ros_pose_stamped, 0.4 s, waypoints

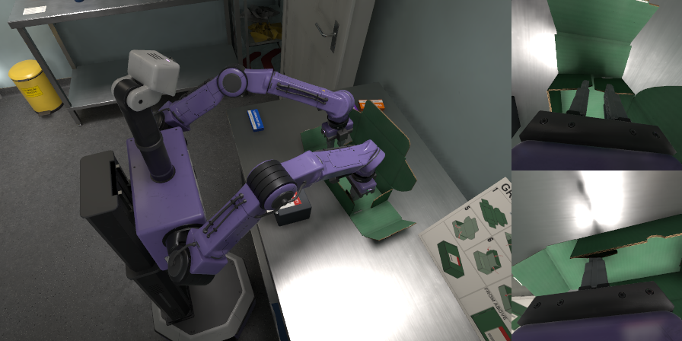R 607 -127 962, 6 0 -100, -5 100 0, 0. L 636 81 976, 12 0 -99, 99 5 12, 29. Base. Camera 135 -602 1891, 17 58 -80, 95 -30 -2
right_pose: {position: {x: 0.6071, y: -0.1274, z: 0.9622}, orientation: {x: -0.027, y: 0.999, z: -0.001, w: 0.029}}
right_gripper: {position: 0.0000}
left_pose: {position: {x: 0.6358, y: 0.0811, z: 0.9762}, orientation: {x: 0.686, y: 0.725, z: 0.041, w: 0.043}}
left_gripper: {position: 0.0295}
base: {forward: 0.0000, left: 0.0000, turn_left: 0.000}

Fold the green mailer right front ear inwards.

right_pose: {position: {x: 0.5921, y: -0.1148, z: 0.9590}, orientation: {x: -0.027, y: 0.999, z: 0.000, w: 0.026}}
left_pose: {position: {x: 0.6379, y: 0.0800, z: 0.9566}, orientation: {x: 0.687, y: 0.725, z: 0.038, w: 0.039}}
left_gripper: {position: 0.0300}
